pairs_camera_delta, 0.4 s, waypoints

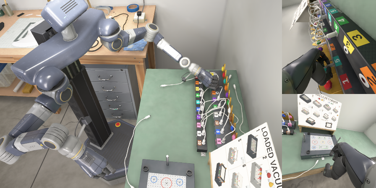R -129 275 814, 27 48 83, 76 43 -49, 17, tips 17 25 106, 17 69 108, 7 44 74, -10 40 66, -22 39 59. L 465 -59 1263, 95 18 27, -6 -71 70, 0, tips 16 -35 106, 19 -56 109, 6 -45 63, -10 -43 56, -22 -42 51. Base. Camera 1032, -11 -66 -74

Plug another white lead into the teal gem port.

R: position x=+1 y=+0 z=+0 rotation rx=+0.0 ry=-0.1 rz=+0.0 grip=+1 thumb thumb_x=+0 thumb_y=-1 thumb_z=+0 index index_x=+0 index_y=+1 index_z=+0 middle middle_x=+0 middle_y=+0 middle_z=-1 ring ring_x=+0 ring_y=+0 ring_z=+0 little little_x=+0 little_y=+0 little_z=-1 | L: position x=+1 y=+6 z=+10 rotation rx=-0.4 ry=-0.8 rz=+0.2 grip=+1 thumb thumb_x=+4 thumb_y=-19 thumb_z=-12 index index_x=+4 index_y=+19 index_z=-14 middle middle_x=+0 middle_y=+1 middle_z=+0 ring ring_x=-1 ring_y=+0 ring_z=+0 little little_x=+1 little_y=+1 little_z=+1 | base forward=+0 left=+0 turn_left=+0.0
